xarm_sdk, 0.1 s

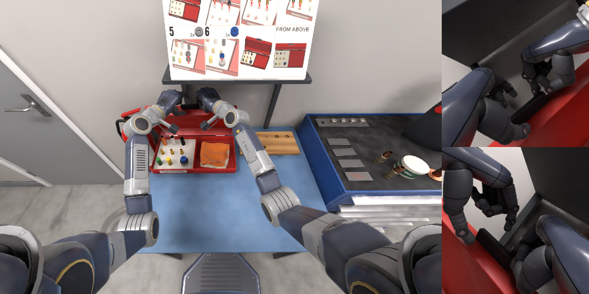R 694 99 1131, 57 44 -69, 54 43 72, 0, tips 21 43 80, 17 46 124, 6 43 74, -10 40 66, -23 39 60. L 668 150 1143, 64 -30 -71, -65 30 -70, 32, tips 15 -15 124, 15 -79 126, 7 -44 74, -10 -40 66, -21 -39 59. Base. Head 0 52. Camera 110 1 1572, 61 0 -79, 0 -100 0
right.set_servo_cartesian([694.1, 99.4, 1131.3, 134.0, 0.1, 128.3])
right.set_gripper_position(0)
right.move_thumb(20.7, 43.5, 80.5)
right.move_index(17.5, 46.1, 123.9)
right.move_middle(5.7, 43.4, 74.3)
right.move_ring(-10.2, 39.8, 66.1)
right.move_little(-22.5, 38.5, 59.6)
left.set_servo_cartesian([667.6, 150.1, 1142.5, -135.3, -0.1, -114.8])
left.set_gripper_position(283)
left.move_thumb(15.1, -14.6, 124.4)
left.move_index(14.9, -79.4, 125.7)
left.move_middle(6.5, -43.9, 73.9)
left.move_ring(-9.6, -39.8, 65.7)
left.move_little(-21.4, -39.2, 59.3)
base.move(0.0, 0.0, 0.0)
head.move(0.0, 51.9)

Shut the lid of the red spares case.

right.set_servo_cartesian([688.6, 99.8, 1130.9, 134.4, -0.2, 128.3])
right.move_thumb(20.7, 43.8, 80.5)
right.move_index(16.7, 48.3, 124.4)
right.move_middle(5.7, 43.4, 74.2)
right.move_ring(-10.3, 39.8, 66.0)
right.move_little(-22.5, 38.5, 59.5)
left.set_servo_cartesian([667.6, 150.3, 1142.5, -135.3, -0.1, -114.8])
left.set_gripper_position(285)
left.move_thumb(15.2, -14.4, 124.4)
left.move_index(14.9, -79.6, 125.7)
left.move_middle(6.5, -43.4, 73.7)
left.move_ring(-9.6, -39.9, 65.2)
left.move_little(-21.1, -38.4, 58.7)
